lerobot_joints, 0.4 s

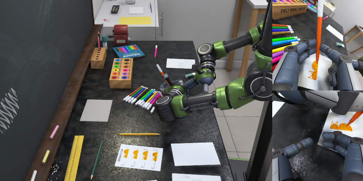R joints -2 -34 99 72 -81 12, 267 -30 16, 52 60 -61, 64 -74 -19, 20, tips 0 -19 129, 12 18 131, -12 18 131. L joints -13 -7 72 89 -96 4, 356 -75 52, 27 -91 -30, -84 -38 39, 3, tips 0 12 144, 12 -9 145, -12 -8 146. Torso joints 657. Base. Camera 326 1044 734, 13 -83 -54, -99 -14 -2
{"right_j1.pos": -2.2, "right_j2.pos": -33.7, "right_j3.pos": 98.9, "right_j4.pos": 71.9, "right_j5.pos": -80.7, "right_j6.pos": 12.0, "right_grip.pos": 16, "right_thumb_x.pos": 0.0, "right_thumb_y.pos": -19.3, "right_thumb_z.pos": 129.0, "right_index_x.pos": 11.5, "right_index_y.pos": 18.0, "right_index_z.pos": 130.8, "right_middle_x.pos": -11.5, "right_middle_y.pos": 17.8, "right_middle_z.pos": 130.9, "left_j1.pos": -13.3, "left_j2.pos": -7.4, "left_j3.pos": 72.0, "left_j4.pos": 88.5, "left_j5.pos": -95.8, "left_j6.pos": 4.4, "left_grip.pos": 2, "left_thumb_x.pos": 0.0, "left_thumb_y.pos": 11.5, "left_thumb_z.pos": 144.3, "left_index_x.pos": 11.5, "left_index_y.pos": -9.3, "left_index_z.pos": 145.4, "left_middle_x.pos": -11.5, "left_middle_y.pos": -7.7, "left_middle_z.pos": 145.8, "t1.pos": 657.4, "forward.pos": 0.0, "left.pos": 0.0, "turn_left.pos": 0.0}

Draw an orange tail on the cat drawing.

{"right_j1.pos": -1.8, "right_j2.pos": -33.4, "right_j3.pos": 98.0, "right_j4.pos": 72.1, "right_j5.pos": -81.0, "right_j6.pos": 11.5, "right_grip.pos": 19, "right_thumb_x.pos": 0.0, "right_thumb_y.pos": -19.2, "right_thumb_z.pos": 129.1, "right_index_x.pos": 11.5, "right_index_y.pos": 18.5, "right_index_z.pos": 130.8, "right_middle_x.pos": -11.5, "right_middle_y.pos": 25.8, "right_middle_z.pos": 134.4, "left_j1.pos": -14.7, "left_j2.pos": -0.3, "left_j3.pos": 64.4, "left_j4.pos": 84.2, "left_j5.pos": -104.5, "left_j6.pos": 3.2, "left_grip.pos": 0, "left_thumb_x.pos": 0.0, "left_thumb_y.pos": -6.5, "left_thumb_z.pos": 135.7, "left_index_x.pos": 11.5, "left_index_y.pos": 8.0, "left_index_z.pos": 136.9, "left_middle_x.pos": -11.5, "left_middle_y.pos": 9.4, "left_middle_z.pos": 137.1, "t1.pos": 657.0, "forward.pos": 0.0, "left.pos": 0.0, "turn_left.pos": 0.0}
